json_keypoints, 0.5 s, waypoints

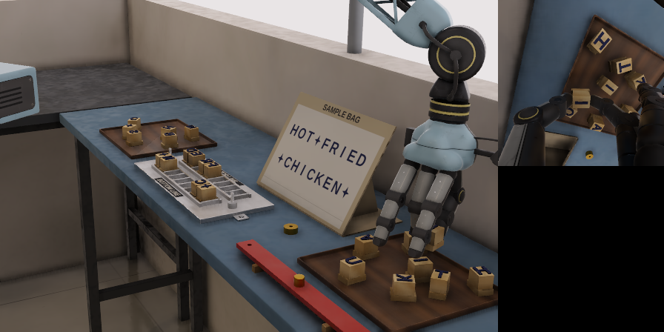R 366 -757 64, -11 2 -99, -97 20 11, 24, tips 0 -25 176, 30 105 172, 0 22 178, -30 104 172. Camera -701 -1039 535, 82 47 -33, 50 -87 0
{"arm": {"points": [379.3, -759.6, 183.2, 387.9, -761.1, 61.5, 344.8, -752.3, 66.4], "thumb": [0.0, -25.3, 175.6], "index": [30.3, 104.6, 171.6], "middle": [0.0, 22.3, 177.8], "ring": [-30.3, 104.0, 172.1]}}

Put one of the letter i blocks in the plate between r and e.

{"arm": {"points": [355.9, -658.9, 217.8, 357.5, -658.1, 96.9, 328.4, -663.5, 100.1], "thumb": [0.0, -12.7, 171.7], "index": [30.3, 98.2, 175.3], "middle": [0.0, 3.4, 171.1], "ring": [-30.3, 98.4, 175.3]}}
